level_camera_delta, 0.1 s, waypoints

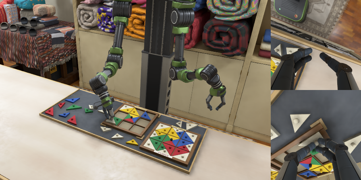R -127 852 1210, 16 98 9, -55 1 83, 1, tips 0 -10 145, 12 13 147, -12 5 145. L 500 771 1225, 0 100 0, 98 0 -19, 20, tips 0 19 146, 12 -18 146, -12 -18 146. Base. Camera 1809, 1 48 88, 100 -3 0

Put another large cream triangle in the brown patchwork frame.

R504512502494500520499t500504498i500494499m500500500 L500500500500500500499t500500500i500499500m500499500 B499500500
